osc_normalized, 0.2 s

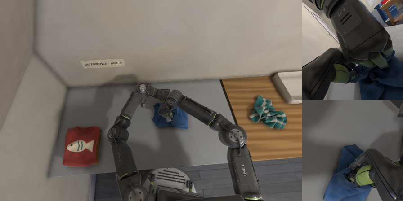R 472 117 86, -7 -48 -87, 12 87 -49, 1, tips 13 36 125, 21 52 126, 4 52 126, -13 47 122, -27 49 109. L 569 117 88, 1 -51 -86, -1 86 -51, 0, tips 15 -38 125, 22 -55 127, 2 -52 126, -13 -48 122, -28 -49 109. Base. Camera 138 180 920, 46 7 -89, 16 -99 0

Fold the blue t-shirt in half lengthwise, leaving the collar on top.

[-0.006, 0.082, -0.079, -0.045, 0.007, -0.015, 1.00, 0.000, 0.000, 0.000, 0.000, 0.000, 0.000, 0.000, 0.000, 0.000, 0.000, 0.000, 0.000, 0.000, 0.000, 0.000, -0.004, 0.076, -0.083, -0.049, 0.004, -0.002, 1.00, 0.000, 0.000, 0.000, 0.000, 0.000, 0.000, 0.000, 0.000, 0.000, 0.000, 0.000, 0.000, 0.000, 0.000, 0.000, 0.000, 0.000, 0.000]
